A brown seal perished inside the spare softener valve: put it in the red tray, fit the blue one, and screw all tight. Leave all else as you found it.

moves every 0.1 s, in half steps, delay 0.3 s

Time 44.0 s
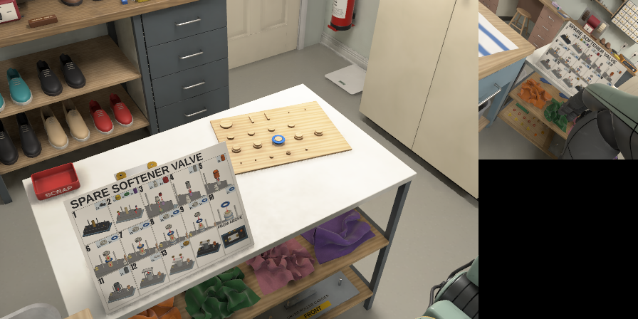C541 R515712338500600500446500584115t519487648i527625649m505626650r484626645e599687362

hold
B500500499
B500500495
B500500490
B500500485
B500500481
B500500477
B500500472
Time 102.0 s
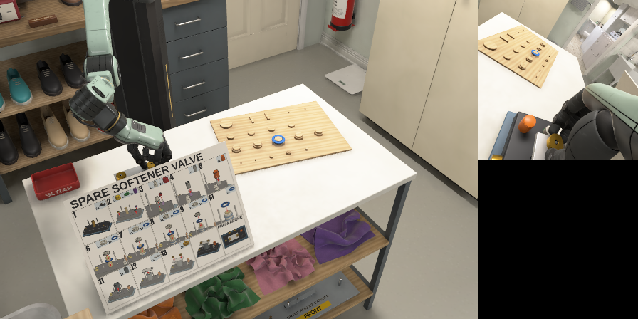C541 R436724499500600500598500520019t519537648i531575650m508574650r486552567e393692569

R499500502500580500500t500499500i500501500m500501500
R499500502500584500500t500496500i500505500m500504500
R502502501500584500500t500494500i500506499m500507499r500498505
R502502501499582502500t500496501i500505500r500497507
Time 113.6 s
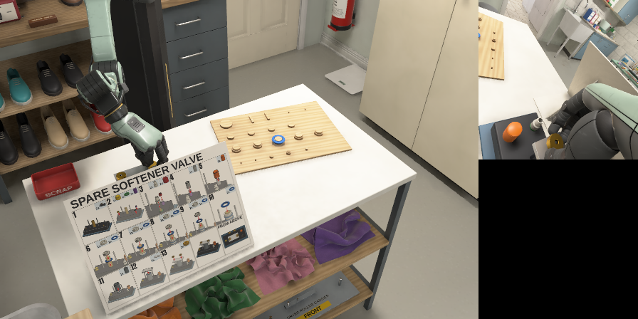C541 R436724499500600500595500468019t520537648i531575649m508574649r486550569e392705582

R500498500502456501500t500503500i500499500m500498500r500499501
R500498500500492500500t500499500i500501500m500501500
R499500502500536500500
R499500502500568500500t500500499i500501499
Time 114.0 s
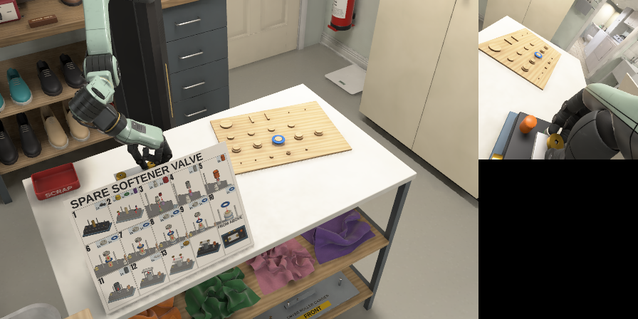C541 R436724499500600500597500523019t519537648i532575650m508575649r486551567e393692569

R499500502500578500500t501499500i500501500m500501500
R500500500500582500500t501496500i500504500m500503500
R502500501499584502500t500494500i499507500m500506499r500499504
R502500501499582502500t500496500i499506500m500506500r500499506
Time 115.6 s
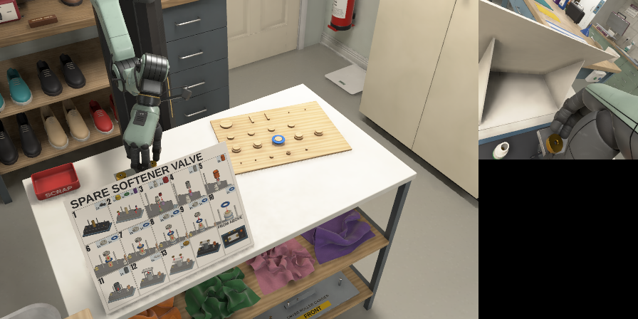C541 R437724499501600500459501409034t520530648i531583649m508583650r486548580e406710594

R500498500500524503500t500503500i500490500m500495500
R500498500502508501500t500498500i500496500m500499500
R500500500t500504499i500500499m500498499
Rt501513497i499498499m500495498r500501497
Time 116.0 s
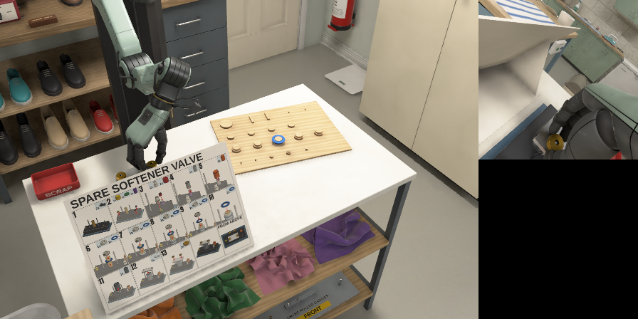C541 R437724499500600499424500435022t520535649i531576650m508576650r486548580e415703589

Rt501515496i499495498m500494497r500500496
Ri499494498m500493497
R498500499500474500500i499493498r500500497
R498500499500440500500r500500497
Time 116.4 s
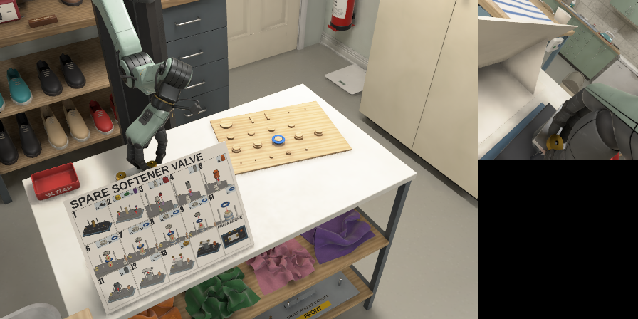C541 R437724499500600500423500436020t520536649i531576650m508575650r486549578e416702588

R499498502500420500500t501514496m500492497r500500497
R499498502500416500500t501517495i499493498r500501497
R497498500498416499500t501518495i499491498m500491497r500501497
R497498500500418497500r500501497
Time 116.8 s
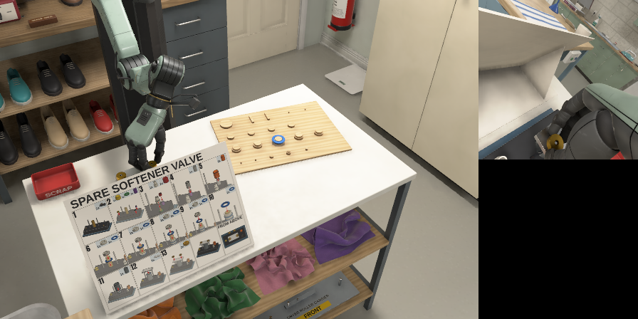C541 R437724499500600501446500416019t520537648i531575649m508575649r486549574e412706591

R497498500501420498500r500501497
R498498499501420498500r500501497
R498498499500420497500
R497498500500420497500i498492497r500502499
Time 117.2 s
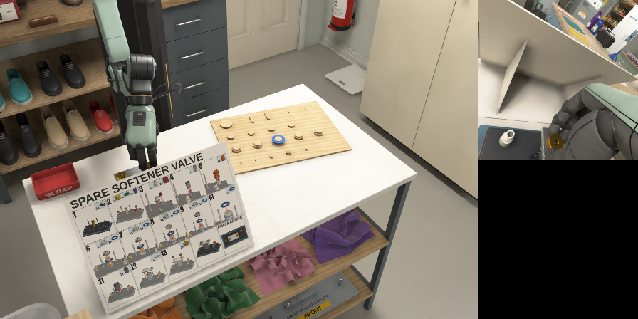C541 R437723499499600501514501401019t520537648i531575650m508575650r486550570e400712595

R498498499501420498500
R498498499501418498500
R498498499501418498500
R498498499501418498500
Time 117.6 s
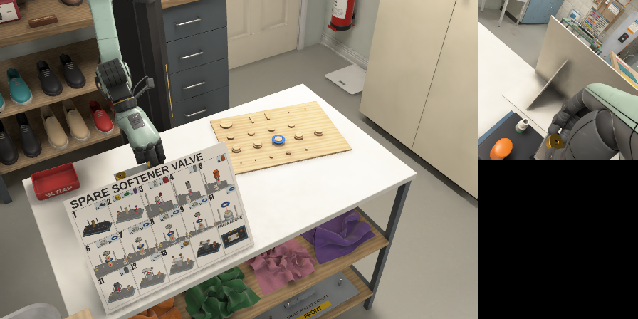C541 R436723499499600500563500423019t519537648i531575650m508575650r486551568e395711592

R498498499503416500500
R498498499503418500500
R500498500504426498500
R500498500503448500500
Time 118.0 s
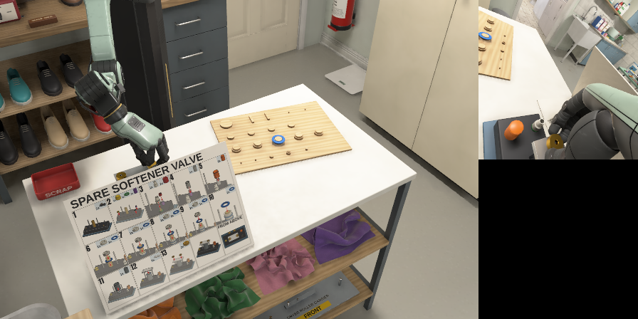C541 R436723499499600499597501476019t519537648i531575649m508575650r486552568e392704580

R500496500501470498500
R500496500501486498500
hold
hold
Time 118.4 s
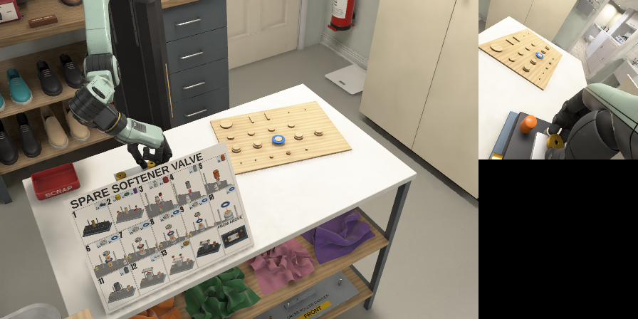C541 R436723499500600500597500523019t519537648i531575649m508575650r486552568e393691568

hold
R499486502
R505470504
R530466517
R558476533499498502500
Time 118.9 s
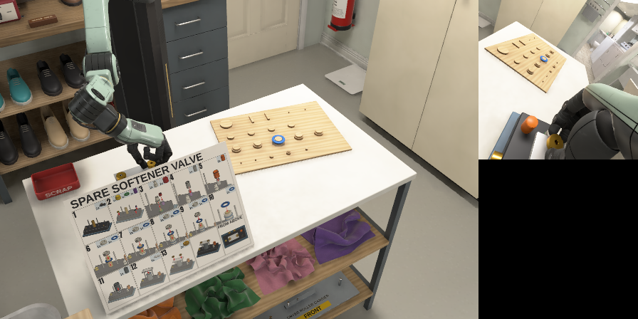C541 R436723499500600500596500527019t519537648i531575649m508575650r486552568e393689567

R578496547
R587512554
R589522558
R587524557501498498500
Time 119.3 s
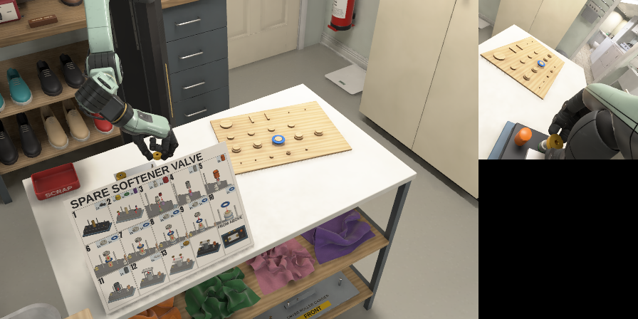C541 R443717503500600500596500527019t519537648i531575649m508575650r486552568e397690568

R585524560
R585522563
R583522566
R582522568501498498500
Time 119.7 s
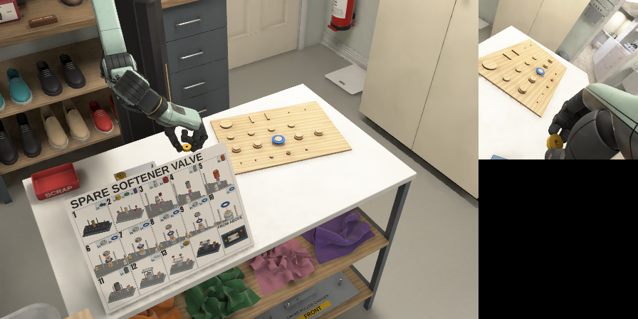C541 R462721515499600500596501528019t519537648i531575649m508575650r486552568e406696576

R580522569
R577522570
R575524573498498499500
R574522574
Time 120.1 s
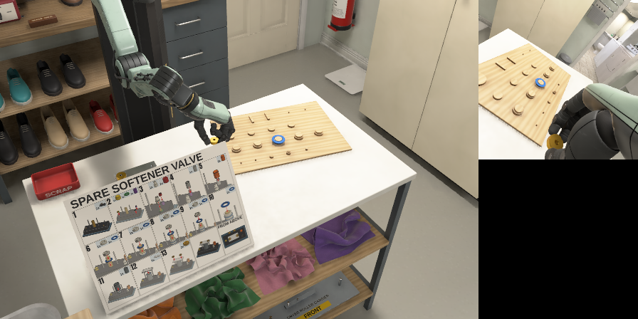C541 R481726530500600500596500529019t519537648i531575649m508575650r486552568e414700585

R572522576
R571522577501498498500
R569522581t503518495m499490496
R565522582
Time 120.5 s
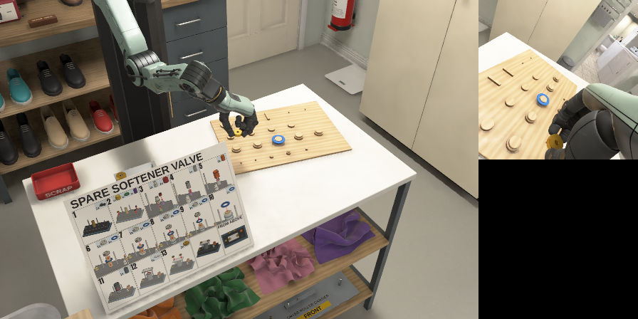C541 R499731546499600500595501530019t519537648i531575649m508575650r486552568e421704594

R563522584
R561522584498498499500
R559522586
R558522587
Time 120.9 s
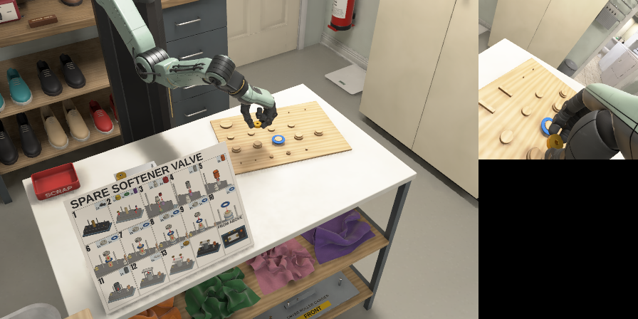C541 R514736564499600501595500531018t520537648i531575649m508574650r486552568e426706603

R556522591501498498500
R553522591
R550520588
R545518582
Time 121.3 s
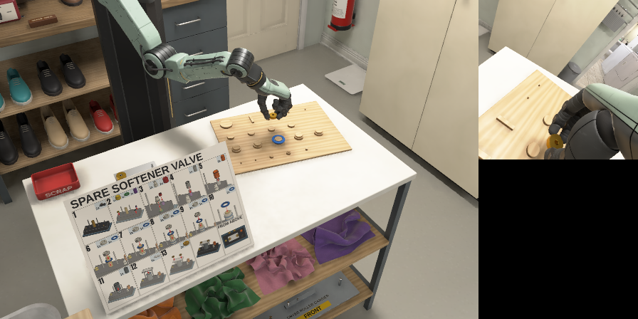C541 R528742583499600500595501532018t520537648i531575649m507574650r486552568e431707613

R536514564
R523510542t501518495i499493498m500491496
R511504522501498498500
hold
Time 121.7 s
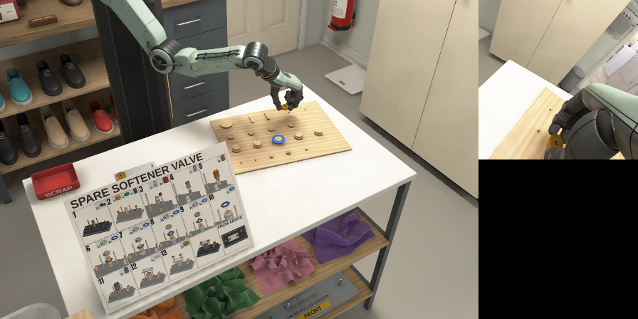C541 R539747603499600500595501532018t520537648i531575649m507574650r486552568e436707621

hold
R498500499
R498502499
R501512498
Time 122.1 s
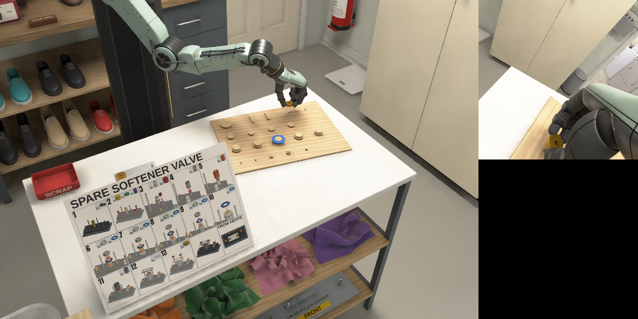C541 R543748609500600500594500533018t520537649i531575650m508574650r486552568e437707623

R501524498498500499500
R500526500
R500522500t500517494
R500516500500498500500
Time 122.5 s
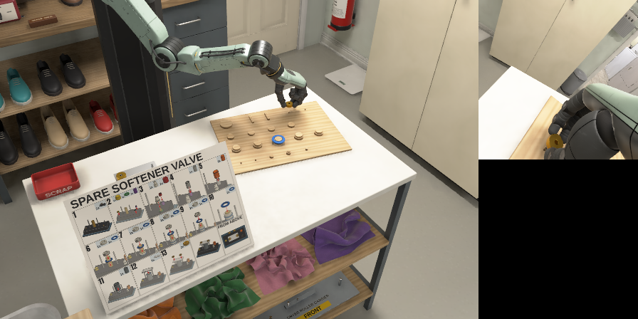C541 R543749608500600501594500533018t520537649i531575650m508574650r486552568e437707623

R500514500t500513496i499494498m500493497
R500508500t500504499i500498499m500497499
R498504499t501500500i500501500m499500500
Rt501499500m500501500
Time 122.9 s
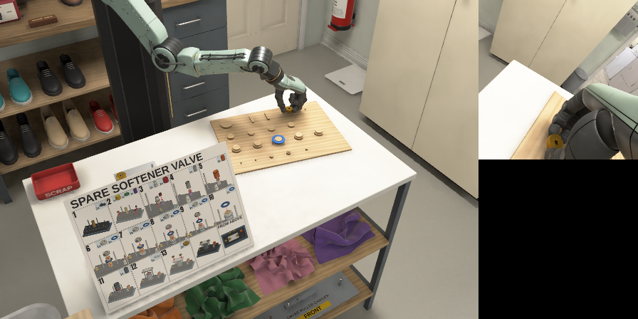C541 R543754608500600500594500534018t520537648i531575649m508574650r486552568e436708624

Ri500501500
Rt500499500i500501500m501501500
Rt500498500i500503500m500503500
Rt500493500i500507500m500508499r500498503
